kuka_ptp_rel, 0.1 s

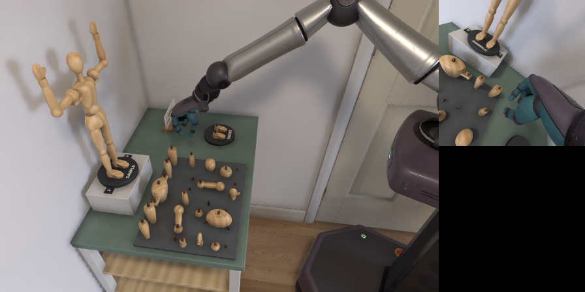R joints 6 66 40 68 -61 25 28, 722 202 132, -1 0 -100, 92 39 -1, 7, tips 15 31 124, 15 63 126, 7 43 74, -10 40 66, -22 40 59. Torso joints 680. Camera 218 763 745, 41 -62 -67, -84 -55 -1

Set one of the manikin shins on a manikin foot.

PTP_REL {A1 -2.30, A2 1.10, A3 0.44, A4 -2.42, A5 -0.43, A6 1.22, A7 0.48}
GRIP(7.9)
